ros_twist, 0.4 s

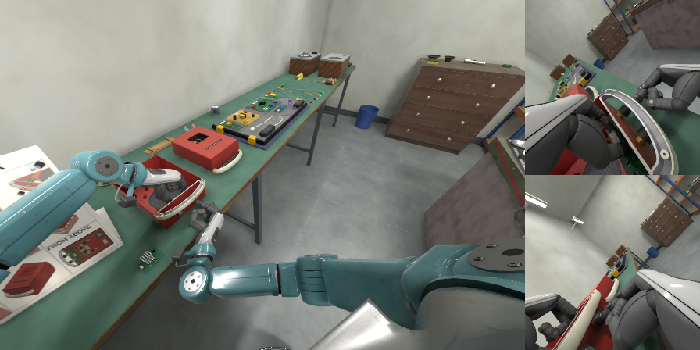R 581 -28 42, 97 22 8, 22 -98 0, 0, tips 21 44 80, 17 47 124, 6 44 75. L 626 24 50, 2 0 -100, -38 92 -1, 9, tips 15 -31 123, 15 -64 124, 6 -45 62. Base. Head -29 43. Camera 183 -39 483, 64 -35 -68, -48 -88 0

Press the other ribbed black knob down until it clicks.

right_twist: {linear: {x: 0.017, y: 0.010, z: 0.001}, angular: {x: 0.00, y: 0.00, z: 0.00}}
right_gripper: {position: 0.000}
right_thumb: {thumb_x: 0.000, thumb_y: 0.000, thumb_z: 0.000}
right_index: {index_x: 0.001, index_y: 0.000, index_z: -0.002}
right_middle: {middle_x: 0.000, middle_y: 0.000, middle_z: 0.000}
left_twist: {linear: {x: 0.000, y: 0.000, z: 0.000}, angular: {x: 0.00, y: 0.00, z: 0.00}}
left_gripper: {position: 0.000}
left_thumb: {thumb_x: 0.000, thumb_y: 0.000, thumb_z: 0.000}
left_index: {index_x: 0.000, index_y: 0.000, index_z: 0.000}
left_middle: {middle_x: 0.000, middle_y: 0.000, middle_z: 0.000}
cmd_vel: {linear: {x: -0.001, y: 0.000}, angular: {z: -0.002}}
head: {pan: 0.00, tilt: 0.00}
